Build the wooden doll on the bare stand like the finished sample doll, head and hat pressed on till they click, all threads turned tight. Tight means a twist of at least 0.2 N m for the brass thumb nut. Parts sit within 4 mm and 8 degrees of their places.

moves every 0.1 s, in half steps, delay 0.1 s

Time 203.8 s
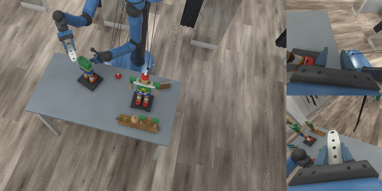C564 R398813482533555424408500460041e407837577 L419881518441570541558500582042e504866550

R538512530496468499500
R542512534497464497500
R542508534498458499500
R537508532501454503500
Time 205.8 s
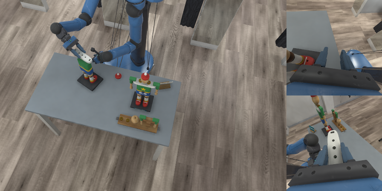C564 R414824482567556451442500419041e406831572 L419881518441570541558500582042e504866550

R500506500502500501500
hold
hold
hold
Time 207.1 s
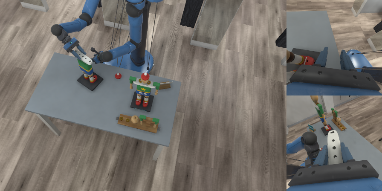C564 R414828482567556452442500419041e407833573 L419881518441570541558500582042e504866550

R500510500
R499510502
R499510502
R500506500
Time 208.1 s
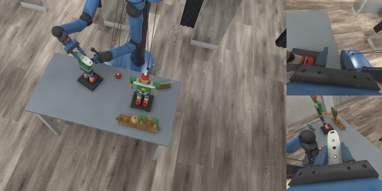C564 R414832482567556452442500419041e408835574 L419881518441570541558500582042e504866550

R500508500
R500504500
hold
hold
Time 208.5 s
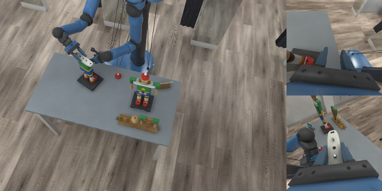C564 R414834482567556452442500419041e408835575 L419881518441570541558500582042e504866550

hold
R500498500500500500510 L508506480499492497500
R500498500500500500509 L519514456499482497500
L528520436498474495500
R502500501 L534524419496468494500
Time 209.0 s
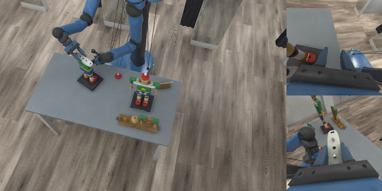C564 R413834482567556452442500419041e408835575 L422883512439571536550500587042e504866551

L543530403497466492500
L550534391495466490500
L550534384494470487500
R498498499 L551534382495476485500
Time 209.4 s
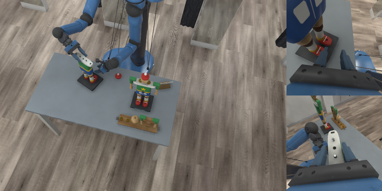C564 R414834482567556452442500419050e408835575 L431890490437575518527500596042e501867548

R494486504 L549532382496486483500
R487472510 L548530384495496481500
R481458514 L547526385494508478500
R475452520 L547524387494522478500
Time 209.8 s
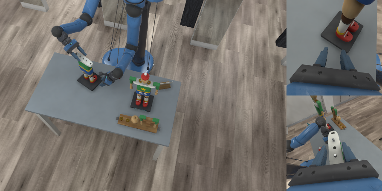C564 R412831483567556452442500419050e407834574 L441896467444582511519500598042e496866535

R466462532498506499500 L544520395492536477500
R458478546497512497500 L537514405490548477500
R446498565497518497500 L530508419488556480500
R437514578497524497500 L525504430488560482500
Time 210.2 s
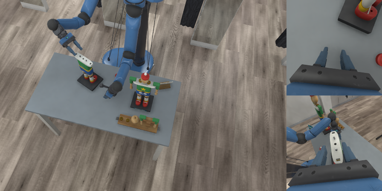C564 R404823492565554446436499423050e402837580 L451901442464591519548500588042e490857505

R435532588499528497500 L521502442487564484500
R437546594501530498500 L518500449487564489500
R443558596500532500500 L515498456488564493500
R447566595500532500500 L512496459487566495500
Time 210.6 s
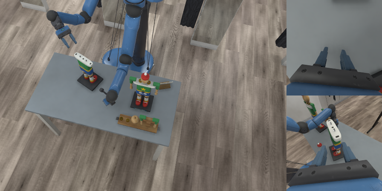C564 R389831511552553433421500439050e404851599 L455902429484596524583500555042e485847492

R451572592502530501500 L511496461487566495500
R449572592502530501500 L511496466489564496500
R451572592500530500500 L511494468492564499500
R451574592500530500500 L512494470493566502500
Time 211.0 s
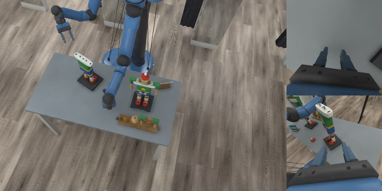C564 R378847532534553423409500459050e414861618 L458901421498598520600500508042e482842486

R453576593502530501500 L512494470495566502500
R453574593502530501500 L515494472498566499500
R453574593503530499500 L517492472498566499500
R453574591504530500500 L518492475501566498500
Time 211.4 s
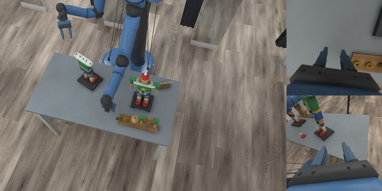C564 R369861550518553417402500479050e424865628 L460900416506598516594501465042e480838482

R457568582504526501500 L522492476506566496500
R463558571502522501500 L527490476507566492500
R471546557503518499500 L532492478510564487500
R478534541503514499500 L537490482509562482500
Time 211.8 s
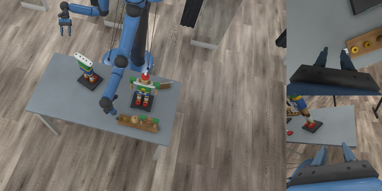C564 R359877570500555416400500500050e434866635 L466898410518597514560500420042e478831476

R489520523502508501500 L542486482509562478500
R497506507 L548486482508560473500
L551484479507558471500
L554484478504558469500
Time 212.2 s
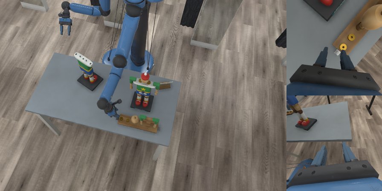C564 R357880574496555417400500505050e436867635 L476895405541591507518500402042e477830477

L554482476500558468500
L553482474495556468500
L549484474494550472500
L546490477494544476500
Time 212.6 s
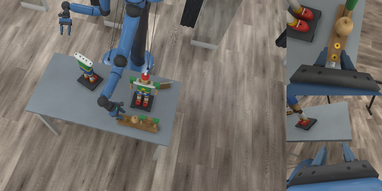C564 R356880574496556417400500505050e436867635 L488891400560579485475500403042e479841485

L537498478492536482500
L526508482493528486500
L514518491497516492500
L505526498
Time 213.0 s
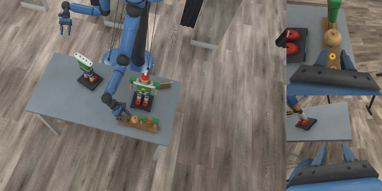C564 R357880574496556417400500505050e436867635 L495892396563570466452500412042e482847492

L500520500
hold
hold
hold
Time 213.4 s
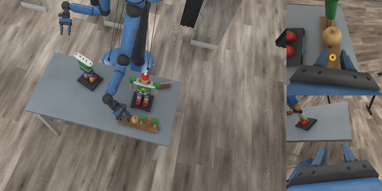C564 R356880574496556417400500505050e436867635 L495895395563570465451500413042e482847492

hold
hold
R498500499
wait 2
R499500502
hold
L500502500
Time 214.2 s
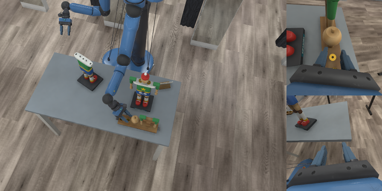C564 R356880574496556417400500505050e435866635 L495895395563570465451500413042e482847492

L497514501
L497526501498500499500
L498530499
L500528500
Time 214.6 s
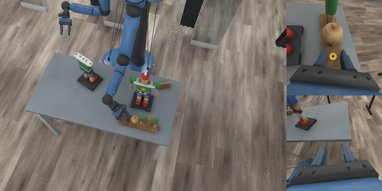C564 R356880574496556417400500505050e435866635 L495900395563569465452500413042e482846491

L500520500
L500514500
hold
hold
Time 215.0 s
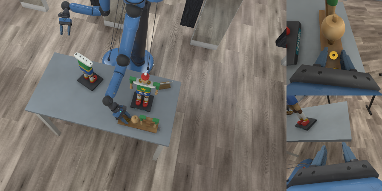C564 R356880574496556417400500505050e435866635 L495903395563569465452500413042e482846490

L500500500499500502460
L500500500500500500460
L500498500500500500460
L500498500
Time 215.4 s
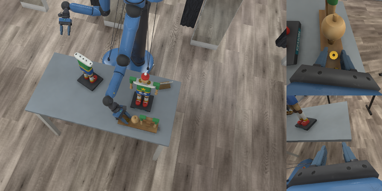C564 R356880574496556417400500505050e435866635 L495903395563569465452500413041e482846490

L501500503500500500467
hold
L500500500
hold
hold
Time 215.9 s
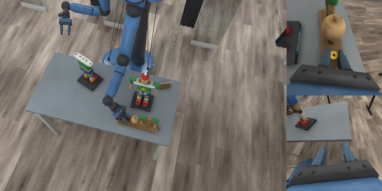C564 R356880574496556417400500505050e435866635 L495903396563569465452500413026e482846491

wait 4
L500502500
hold
hold
L498488499
L496470500500502500500
L486452509502508501500
L471442519501518503500
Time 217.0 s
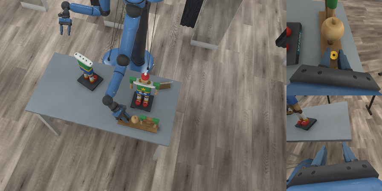C564 R356880574496556417400500505050e435867635 L494899396562570464450499413026e482848493

L451432530501526503500
L436424537502532501500
L426422542504538501500
L421422546503540503500
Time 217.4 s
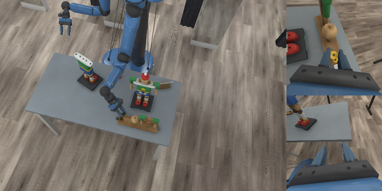C564 R356880574496556417400500505050e435866635 L482884403552571453433500426026e482855505

L421420548503540503500
L420420550504538501500
L420420550502534501500
L420420550502532501500
